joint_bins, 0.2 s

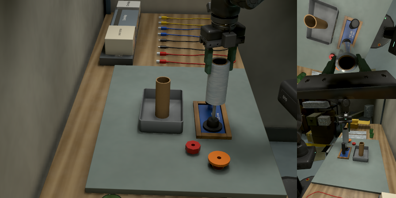R joints -16 23 93 0 64 -80, 483 56 227, 0 0 -100, -99 -11 0, 56. Torso joints 457. Camera 914 1024 755, -20 -83 -52, -97 23 1

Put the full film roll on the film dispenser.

128 139 137 128 107 128 119 128
